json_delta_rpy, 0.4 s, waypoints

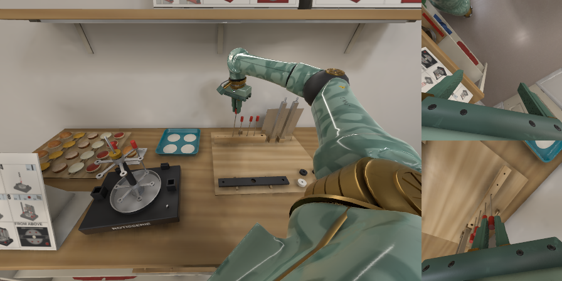R 499 -538 1115, 3 -17 -98, 99 13 1, 13. L 450 601 1246, 0 0 -100, -1 100 0, 110. Base. Head -40 40. Camera 117 -55 1429, 59 -50 -64, -65 -76 0

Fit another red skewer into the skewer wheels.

{"right": {"position": {"x": -32.3, "y": 29.2, "z": 27.6}, "rotation": {"roll": 0.0, "pitch": 0.2, "yaw": 0.0}, "grip": 0.00}, "left": {"position": {"x": 0.0, "y": 0.1, "z": -0.1}}, "base": {"forward": 0.0, "left": -0.1, "turn_left": 0.0}}
